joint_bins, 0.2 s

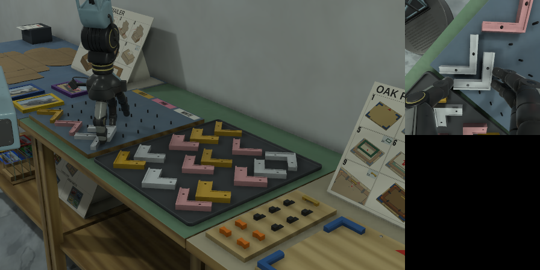R joints -34 38 4 129 -11 12 -12, 447 304 52, 2 2 -100, 48 87 2, 82, tips 0 -54 176, 30 50 178, 0 51 178, -30 114 165. Torso joints 561. Base. Camera 117 -1204 693, 36 85 -40, 92 -39 1

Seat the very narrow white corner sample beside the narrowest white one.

128 131 127 128 128 125 128 112 128 128 128 128 128 128 128 128 128 128 128 128 128 128 128 128
